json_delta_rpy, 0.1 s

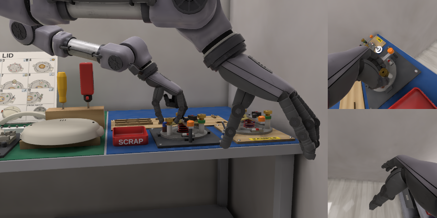R 622 -8 113, 0 0 -100, 100 0 0, 96, tips 15 -12 123, 26 105 124, 5 106 125, -16 106 122, -40 102 103. L 347 407 58, -1 1 -100, -96 -29 0, 28, tips 15 -25 124, 22 -68 126, 5 -68 125, -11 -40 64, -27 -37 58. Base. Camera 627 -523 253, -30 94 -17, 95 30 -1

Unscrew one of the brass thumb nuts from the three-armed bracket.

{"left": {"position": {"x": -0.6, "y": -0.3, "z": 0.0}, "rotation": {"roll": 0.0, "pitch": 0.0, "yaw": -10.7}}}
